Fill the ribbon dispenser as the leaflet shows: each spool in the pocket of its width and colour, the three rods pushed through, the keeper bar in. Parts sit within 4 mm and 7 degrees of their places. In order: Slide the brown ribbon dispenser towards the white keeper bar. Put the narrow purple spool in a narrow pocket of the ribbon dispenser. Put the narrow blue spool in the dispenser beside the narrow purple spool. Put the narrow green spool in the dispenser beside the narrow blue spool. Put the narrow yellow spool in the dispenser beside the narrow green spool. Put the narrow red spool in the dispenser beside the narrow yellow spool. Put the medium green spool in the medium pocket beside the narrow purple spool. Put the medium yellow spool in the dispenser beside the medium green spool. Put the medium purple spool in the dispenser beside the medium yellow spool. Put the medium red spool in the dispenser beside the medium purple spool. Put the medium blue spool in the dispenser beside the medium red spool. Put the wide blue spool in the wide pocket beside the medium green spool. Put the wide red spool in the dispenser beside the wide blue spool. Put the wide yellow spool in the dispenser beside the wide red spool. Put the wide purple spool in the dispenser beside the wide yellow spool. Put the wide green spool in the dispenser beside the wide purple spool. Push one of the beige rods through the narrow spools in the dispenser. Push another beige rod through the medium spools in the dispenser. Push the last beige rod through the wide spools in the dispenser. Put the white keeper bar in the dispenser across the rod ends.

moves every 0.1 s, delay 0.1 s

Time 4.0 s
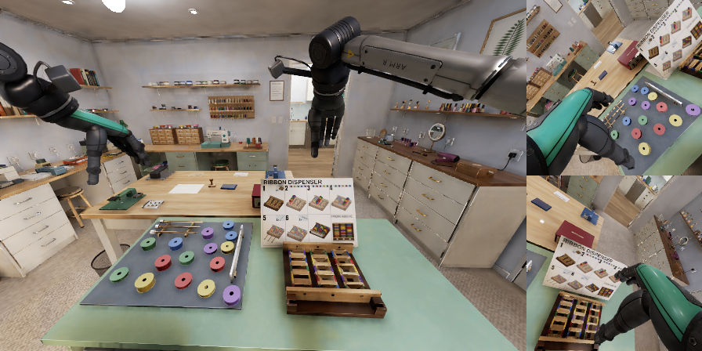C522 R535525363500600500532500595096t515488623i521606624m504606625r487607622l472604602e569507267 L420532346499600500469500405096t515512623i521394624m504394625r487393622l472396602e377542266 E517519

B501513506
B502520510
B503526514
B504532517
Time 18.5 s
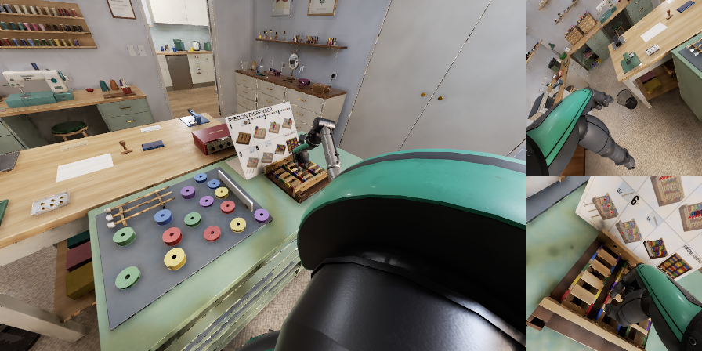C539 R549620411518596477440529574004t515533624i516561626m506544574r490540566l479539560e559582321 L358526207499600499573500432096t515512623i521394624m504394625r487393622l472396602e414535134 E452537

R500523497
R499518497
R500514497
R500508497
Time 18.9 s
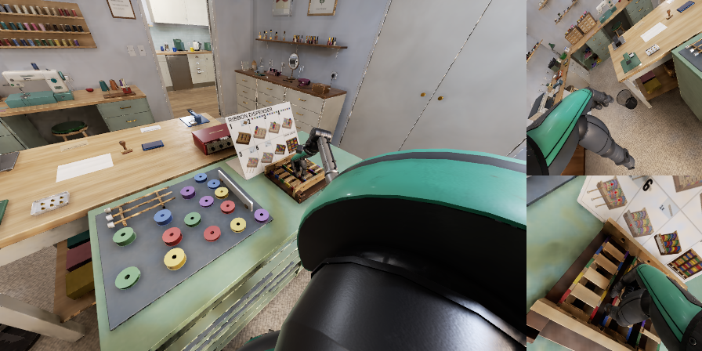C539 R549629411518595476440530574005t515533624i516561626m506544574r490540566l479539560e558583320 L358526207499600499573500432096t515512623i521394624m504394625r487393622l472396602e414535134 E452537

hold
R500501497
hold
R499501496
R494501492
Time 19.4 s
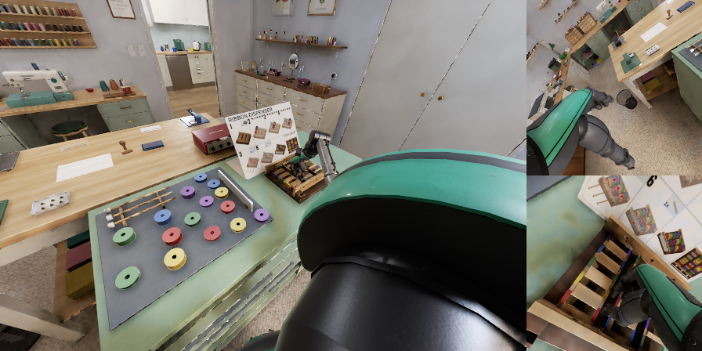C539 R549630411518595477440530574005t515533624i516561626m506544574r490540566l479539560e558584319 L358526207499600499573500432096t515512623i521394624m504394625r487393622l472396602e414535134 E452537

R488501487
R484501484500501501500
R480502481
R477502479499500501500
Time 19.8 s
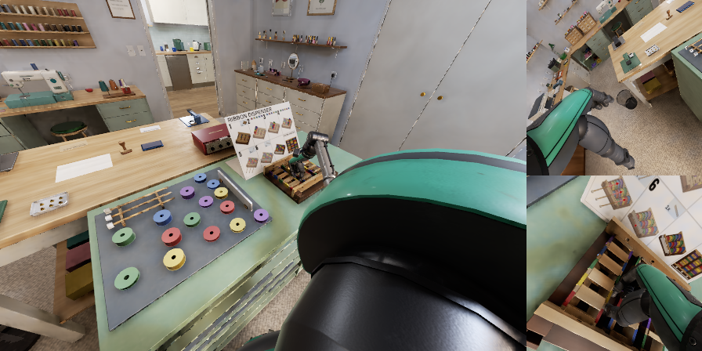C539 R545630407518596478441529576005t515533624i515562626m506544574r490540566l479539560e557588315 L358526207499600499573500432096t515512623i521394624m504394625r487393622l472396602e413535133 E452537

R476502478499500500500
R476503478i501498499
R477503479499500501500
R477503479i501497499
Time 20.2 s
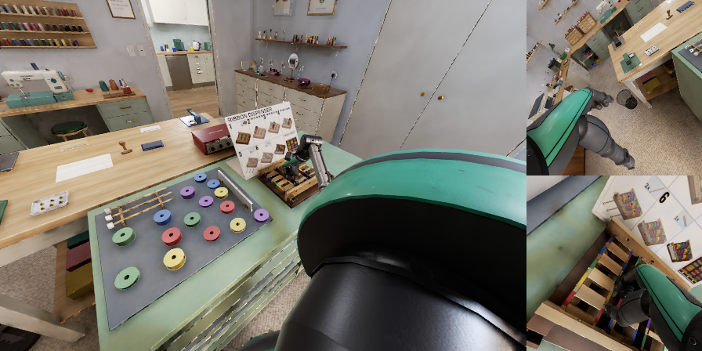C539 R537630401518596478443529577006t515533624i515563626m506544574r490540566l479539560e556594309 L358526207499600499573500432096t515512623i521394624m504394625r487393622l472396602e414535134 E452537

R478503479499500501500
R477503479
R477502479498500501500t501500501
R478502480i500497499
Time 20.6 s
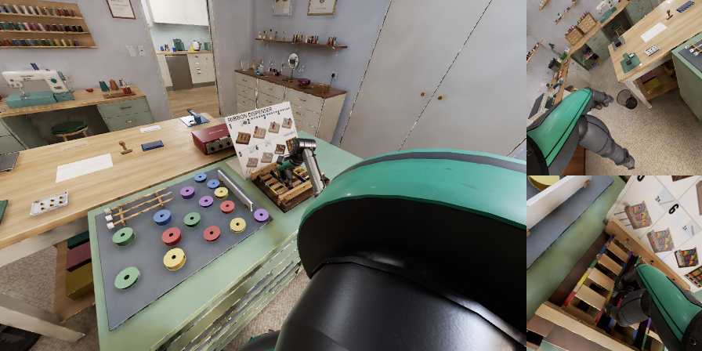C539 R530630395517596478444528578005t514532624i515562625m506544574r490540566l479539560e553597304 L358526207499600499573500432096t515512623i521394624m504394625r487393622l472396602e413535134 E452537

R481502483499500500500i501496499
R487502488
R493503492499499501500t502500500
hold
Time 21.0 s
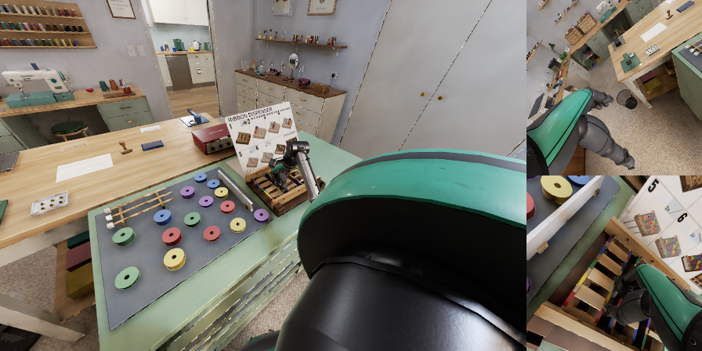C539 R525630390517596477445529578005t514532625i515561625m506544574r490540566l479539560e552599302 L358526207499600499573500432096t515512623i521394624m504394625r487393622l472396602e414535134 E452537

hold
R499493497t502498500i500499500
R500483498t502492499i500506500
R500470499t501486499i500514500
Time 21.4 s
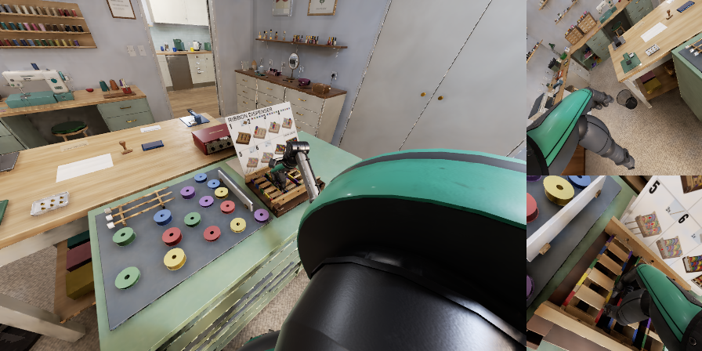C539 R525628390517596476444529578006t516531625i515561625m506544574r490540566l479539560e552598303 L358526207499600499573500432096t515512623i521394624m504394625r487393622l472396602e414535134 E452537

R499463499t499483500i500520500e488488522
R492460497502498499500t499482500i500520500e485489521
R482464493505497497500t499485500i500515500
R464477488510494495500
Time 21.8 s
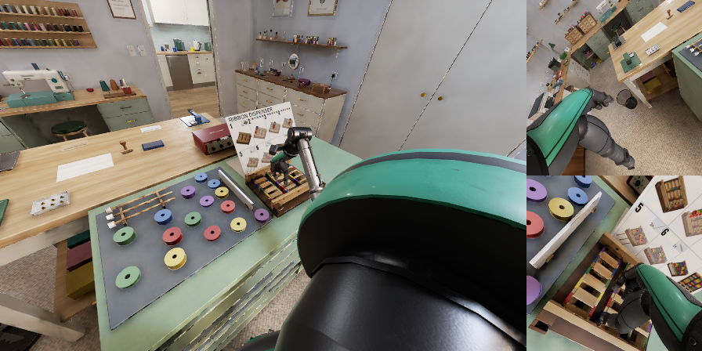C539 R522612390519596479443528577036t516512625i515582625m506544574r490540566l479539560e551596307 L358526207499600499573500432096t515512623i521394624m504394625r487393622l472396602e414535134 E452537

R448490484514492494500
R440499481516491493500
R439503480517490492500
R440507480517490492500
